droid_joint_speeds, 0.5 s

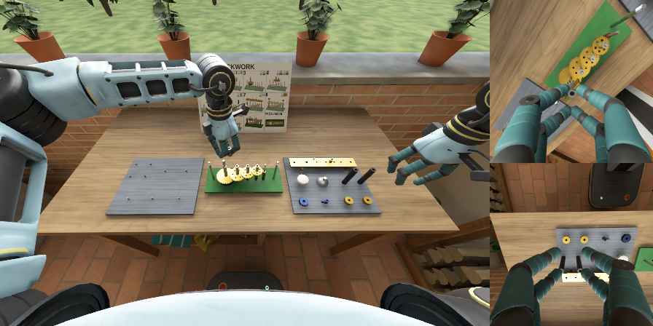R joints 28 103 -19 119 -75 93 114, 359 -408 207, 0 0 -100, 0 100 0, 29, tips 19 -22 131, 19 22 131, -19 22 131, -19 -22 131. L joints 109 25 -103 94 -73 84 -75, 468 61 177, -1 1 -100, -78 -63 0, 6, tips 19 12 131, 19 -10 131, -19 -6 130, -19 6 130. Torso joints 678. Base. Head 0 52. Camera 128 -1 551, 61 0 -79, 0 -100 0

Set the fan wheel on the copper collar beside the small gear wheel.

[0.00, -0.01, 0.01, 0.00, 0.00, 0.01, 0.01, 0.74, 0.000, 0.000, 0.000, 0.000, 0.000, 0.000, 0.000, 0.000, 0.000, 0.000, 0.000, 0.000, -0.05, -0.60, 0.05, -0.46, 0.05, 0.00, 0.17, 1.00, 0.000, 0.000, 0.000, 0.000, 0.000, 0.000, 0.000, 0.000, 0.000, 0.000, 0.000, 0.000, 0.000, 0.000, 0.000, 0.000, 0.00, 0.00]
